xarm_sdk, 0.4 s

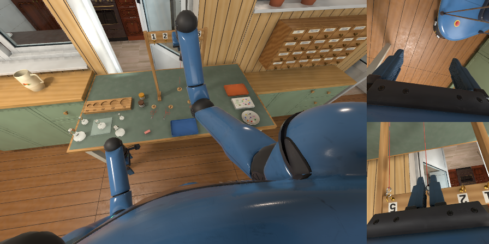R 759 -233 1197, 68 -13 -72, 17 99 -1, 13. L 388 217 759, -17 0 -98, -98 -4 17, 94. Camera 97 -22 1552, 51 -17 -84, -32 -95 0
right.set_servo_cartesian([758.8, -232.6, 1197.0, -178.9, 44.0, 171.1])
right.set_gripper_position(115)
left.set_servo_cartesian([388.0, 216.7, 759.2, 169.9, 0.3, -87.7])
left.set_gripper_position(850)

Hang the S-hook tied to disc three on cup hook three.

right.set_servo_cartesian([760.5, -229.9, 1196.9, -180.5, 44.0, 168.9])
right.set_gripper_position(85)
left.set_servo_cartesian([387.9, 216.4, 759.6, 169.9, 0.3, -87.7])
